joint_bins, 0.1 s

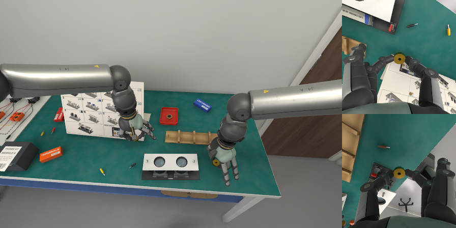R joints 97 39 -119 118 -65 -7 -46, 431 -184 905, 1 1 -100, -85 -53 -1, 22, tips 0 -20 145, 23 87 141, 0 20 146, -23 86 142. L joints 95 29 -111 95 -70 2 80, 536 155 928, 0 0 -100, -26 97 0, 22, tips 0 22 145, 23 -78 145, 0 -18 146, -23 -79 145. Torso joints 803. Base. Head 0 48. Camera 135 0 1528, 67 0 -75, 0 -100 0

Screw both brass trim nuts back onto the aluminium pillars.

133 127 127 130 128 132 101 14 128 128 128 128 128 128 128 128 128 128 128 128 133 128 127 140 128 128 166 14 128 128 128 128 128 128 128 128 128 128 128 128 127 128 128 128 128 128
